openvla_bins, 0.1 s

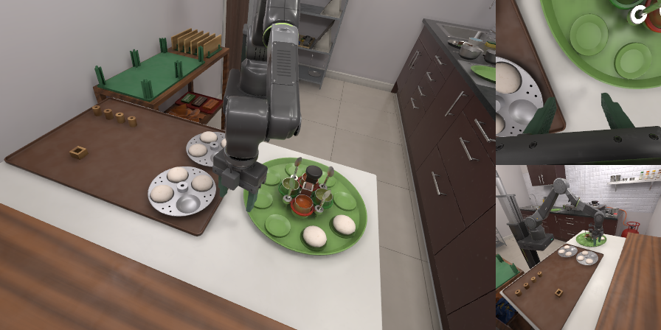R -27 81 613, -10 73 67, 85 42 -33, 66. Base. Camera 552, 10 -73 -67

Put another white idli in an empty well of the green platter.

109 125 131 127 139 137 152 128 128 128
